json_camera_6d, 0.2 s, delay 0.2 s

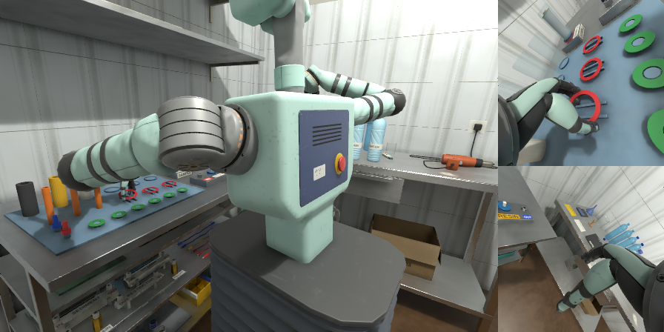R 249 -197 1060, -3 96 27, 20 -26 94, 81, tips 13 -10 103, 18 89 104, 3 90 105. L -469 112 921, -3 96 26, 6 26 -96, 55, tips 13 -8 105, 20 -80 106, 5 -72 105. Base. Camera 393, 3 -96 -26
{"right": {"position": [0.249, -0.197, 1.060], "rotation": [-0.978, -0.085, 0.189, 0.205, -0.256, 0.945], "gripper": 0.081, "thumb": [0.013, -0.010, 0.103], "index": [0.018, 0.089, 0.104], "middle": [0.003, 0.090, 0.105]}, "left": {"position": [-0.469, 0.112, 0.921], "rotation": [0.998, 0.012, 0.065, 0.060, 0.263, -0.963], "gripper": 0.055, "thumb": [0.013, -0.008, 0.105], "index": [0.020, -0.080, 0.106], "middle": [0.005, -0.072, 0.105]}, "base": [0.000, 0.000, 0.000]}

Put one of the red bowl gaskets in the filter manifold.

{"right": {"position": [0.249, -0.197, 1.060], "rotation": [-0.978, -0.085, 0.189, 0.205, -0.256, 0.945], "gripper": 0.081, "thumb": [0.013, -0.010, 0.103], "index": [0.018, 0.089, 0.104], "middle": [0.003, 0.090, 0.105]}, "left": {"position": [-0.467, 0.058, 0.907], "rotation": [0.998, 0.011, 0.065, 0.060, 0.263, -0.963], "gripper": 0.037, "thumb": [0.014, -0.017, 0.104], "index": [0.020, -0.074, 0.106], "middle": [0.005, -0.066, 0.105]}, "base": [0.000, 0.000, 0.000]}
